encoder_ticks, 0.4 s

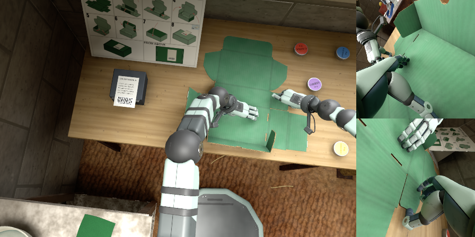R joints 101 30 25 77 -12 -11 -91, 598 -196 0, 24 -3 -97, 47 88 9, 30, tips 11 10 91, 13 68 91, 5 37 62, -8 34 56. L joints 97 -2 21 61 -20 -36 -81, 536 -14 -1, 3 0 -100, 12 99 0, 81, tips 13 31 89, 18 -110 90, 3 -111 91, -11 -111 87. Torso joints 682. Base. Camera 283 216 1040, 22 -1 -97, 1 -100 1
3196,2391,2337,2927,1915,1924,1016,30,11,10,91,13,68,91,5,37,62,-8,34,56,3155,2030,2288,2737,1818,1641,1129,81,13,31,89,18,-110,90,3,-111,91,-11,-111,87,682,0,0,2048

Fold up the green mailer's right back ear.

3183,2379,2344,2912,1915,1921,1024,32,15,9,91,13,70,92,5,37,63,-8,34,56,3142,1999,2273,2710,1854,1629,1142,81,13,31,89,18,-110,90,0,-96,99,-11,-111,88,681,0,0,2048
